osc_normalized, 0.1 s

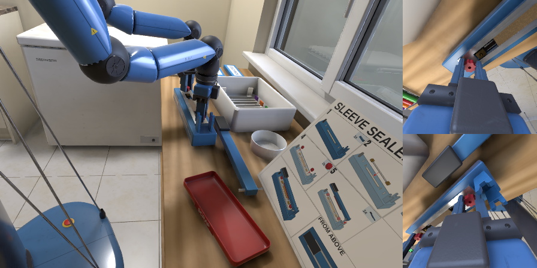R 548 -119 863, 0 0 -100, -76 -65 0, 26. L 627 113 863, 0 0 -100, -95 -31 0, 27. Base. Camera 114 -689 1255, 52 66 -54, 83 -55 11

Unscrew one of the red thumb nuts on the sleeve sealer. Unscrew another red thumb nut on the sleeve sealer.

[0.000, 0.000, 0.003, 0.000, 0.000, 0.331, 1.00, 0.000, 0.000, 0.000, 0.000, 0.000, 0.331, 1.00, 0.000, 0.000, 0.000]
